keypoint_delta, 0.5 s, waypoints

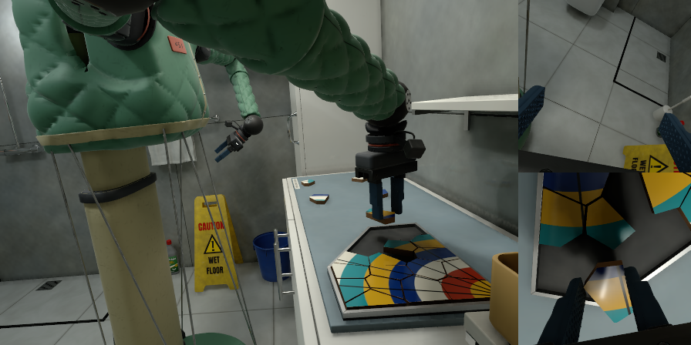R 231 222 580, 0 100 0, -92 0 -39, 38. L -206 182 1370, -84 55 1, -12 -20 97, 110. Camera 305, -2 20 98, 99 11 0

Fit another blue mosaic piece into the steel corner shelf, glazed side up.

R498525416486500502511499494 L500500499
